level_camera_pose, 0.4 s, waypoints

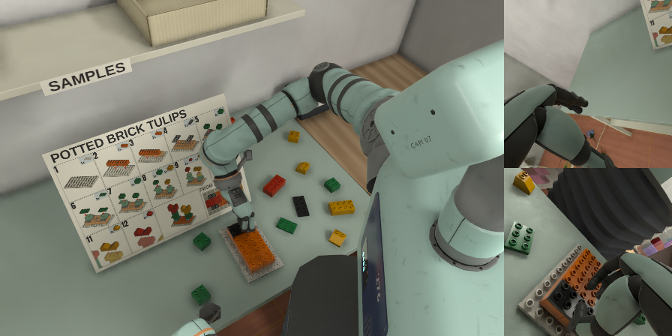R 11 821 540, 0 100 0, 49 0 -87, 11, tips 14 22 91, 14 56 92, 5 36 62. L -138 643 154, 0 100 0, 99 0 -16, 81, tips 13 10 103, 18 -89 104, 3 -90 105. Base. Camera 1630, 3 75 66, 100 -4 0
R503705385500600500549500413011t500500500i500500500m500500500 L466661288500600500599500484081t500500500i500500500m500500500 B500500500

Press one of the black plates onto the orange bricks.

R502707385500600500549500413007t501504499i501496499
